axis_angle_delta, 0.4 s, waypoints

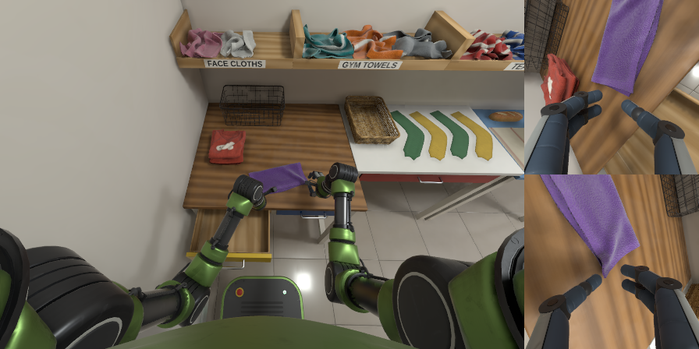R 574 -230 837, 64 19 -74, 76 -19 62, 26, tips 0 -22 146, 12 21 147, -12 21 146. L 509 25 873, 67 4 -74, -67 -38 -63, 26, tips 0 22 146, 12 -21 146, -12 -21 147. Base. Head 0 57. Camera 103 -1 1639, 54 0 -84, 0 -100 0

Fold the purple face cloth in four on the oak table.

right position: 0.8 -0.6 0.8; rotation: 0.53 0.35 -0.77 17.3; gripper: 2.6; thumb: 0.0 0.0 0.0; index: 0.0 0.0 0.0; middle: 0.0 0.1 0.0
left position: -0.1 -0.4 0.1; rotation: -0.72 0.07 0.68 8.2; gripper: 2.6; thumb: 0.0 0.0 0.0; index: 0.0 0.0 0.0; middle: 0.0 0.0 0.0
base: 0.0 0.0 0.0
head: 0.0 -0.1
